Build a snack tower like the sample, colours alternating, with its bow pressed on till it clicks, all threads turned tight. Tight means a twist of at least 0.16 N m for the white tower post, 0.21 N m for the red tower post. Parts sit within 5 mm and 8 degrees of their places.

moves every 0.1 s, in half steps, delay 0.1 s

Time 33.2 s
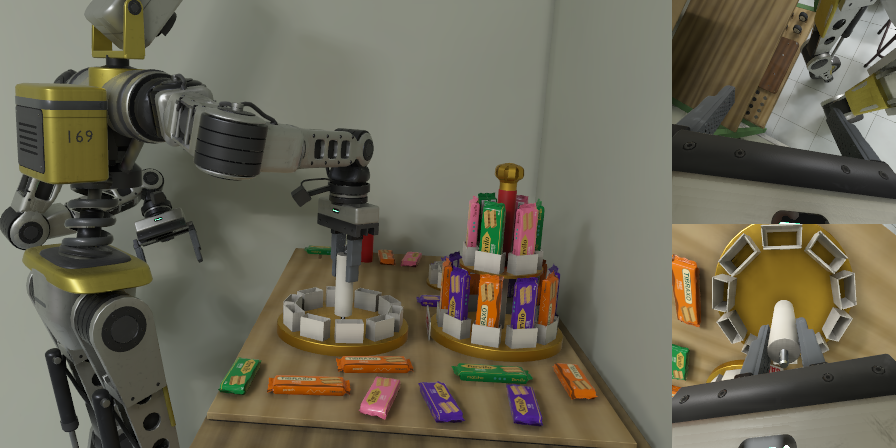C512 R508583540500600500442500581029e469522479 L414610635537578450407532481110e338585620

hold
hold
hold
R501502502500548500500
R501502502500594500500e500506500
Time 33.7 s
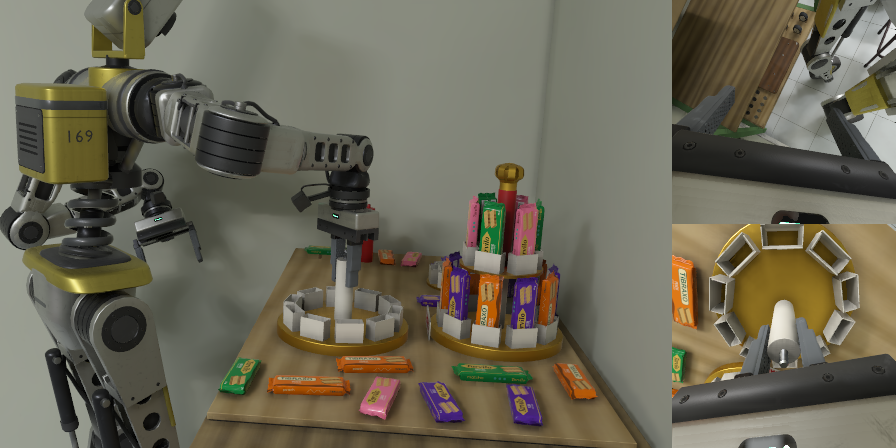C512 R508585540500600500441500581029e469522479 L414610635537578450407532481110e338585620

R500502500500612500500
R500502500500614500500e497508499
R500502500500614500500
R501502502500614500500
R501502502500614500500e500506500
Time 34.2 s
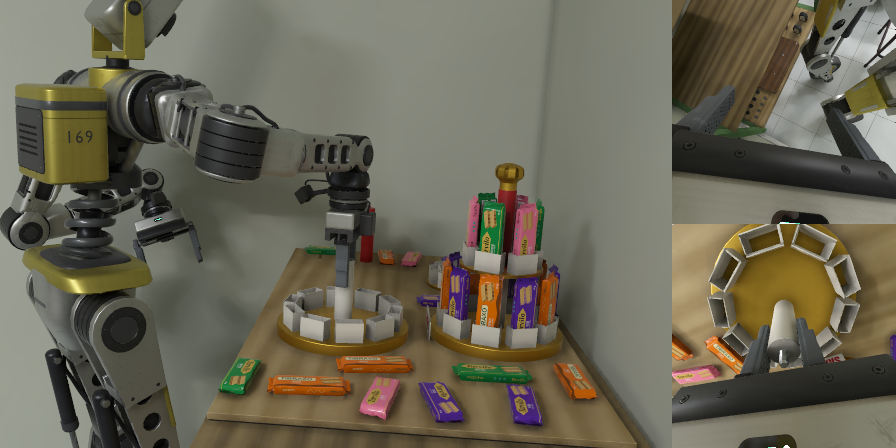C512 R508585540500600500535500594029e469523480 L414610635537578450407532481110e338585620

R501502502500614500500
R501502502500614500500e501506502
R501502502500612500500
R501502502500612500500e500504500
R501502502500614500500
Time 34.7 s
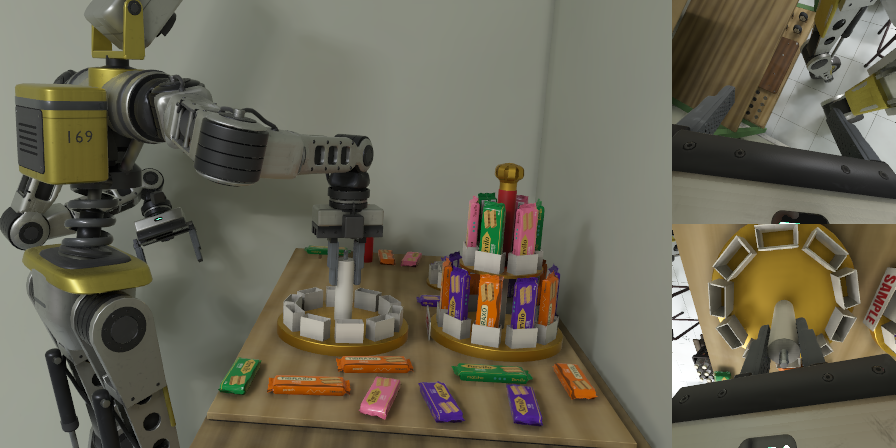C512 R508585540500600500599500515029e469524480 L414609635538578450407532481110e338585620

R501502502500614500500e501508502
R501502502500614500500
R501502502500614500500e497510499
R501502502500614500500
R501502502500614500500
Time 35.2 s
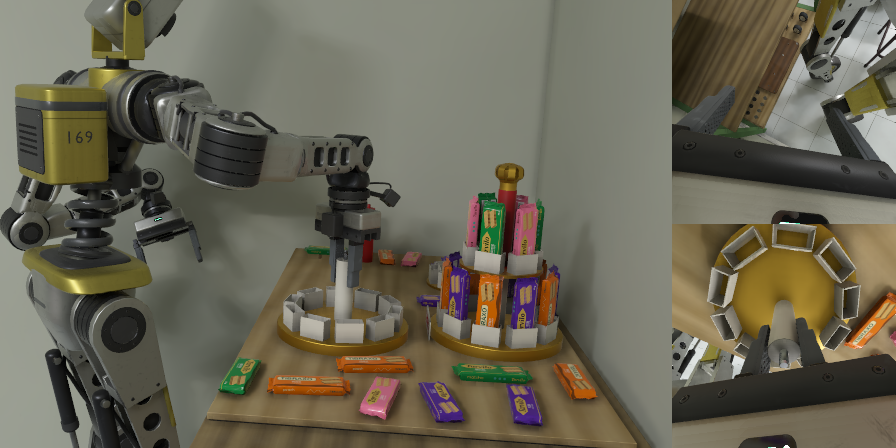C512 R508585540500600500560500420029e468526480 L414609635538578450407532481110e338585620

R501502502500612500500e500504500
R501502502500612500500
R501502502500614500500e497510499
R501502502500614500500
R501502502500612500500e501508502
